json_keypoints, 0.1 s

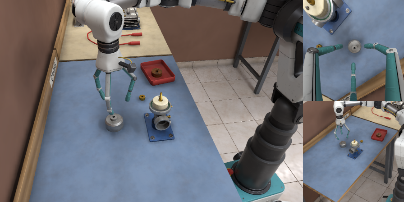R 645 -127 114, -1 0 -100, 99 16 -1, 78, tips 0 -45 199, 39 23 199, -40 23 200. Camera 711 479 647, -23 -72 -66, -96 28 4
{"arm": {"points": [646.7, -126.8, 234.3, 596.8, -134.8, 115.0, 693.4, -118.8, 113.7], "thumb": [0.0, -45.1, 198.9], "index": [39.3, 22.6, 199.2], "middle": [-39.7, 22.5, 199.5]}}

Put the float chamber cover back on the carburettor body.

{"arm": {"points": [652.6, -129.5, 188.2, 603.5, -134.5, 68.3, 701.2, -123.5, 68.2], "thumb": [0.0, -45.3, 199.0], "index": [39.7, 22.7, 199.1], "middle": [-39.7, 22.4, 199.3]}}
